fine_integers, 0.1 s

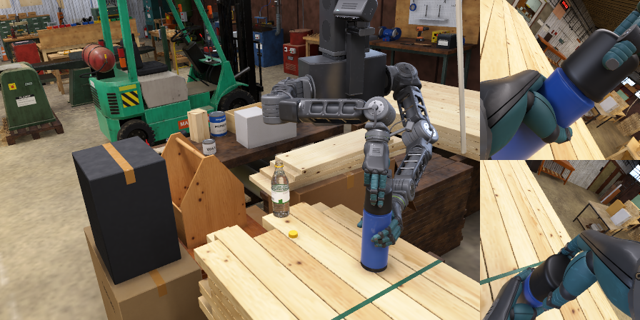R 705 -221 1513, -1 0 -100, 84 -54 -1, 76, tips 15 0 126, 23 93 128, 6 89 126, -10 43 56. L 704 -245 1398, 13 -96 -23, -99 -14 0, 53, tips 15 -16 123, 20 -91 126, 4 -77 125, -13 -83 122. Base. Camera 1625 -766 2090, -90 17 -40, 22 97 -8
70533,-22141,151301,-27559,-14983,151,7617,1526,6,12572,2327,9347,12778,571,8899,12580,-998,4326,5596,70365,-24482,139758,14877,-12979,11815,5274,1507,-1637,12332,2019,-9071,12619,358,-7750,12499,-1257,-8329,12154,0,0,0

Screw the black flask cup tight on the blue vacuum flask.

70460,-22067,151309,-27565,-14979,159,7998,1526,-94,12472,2327,9947,12578,671,8999,12580,-998,4026,6596,70376,-24481,139770,14896,-12985,11785,3827,1788,-4524,11719,2074,-7895,12783,387,-6794,12220,-1238,-7943,12130,8,-3,1
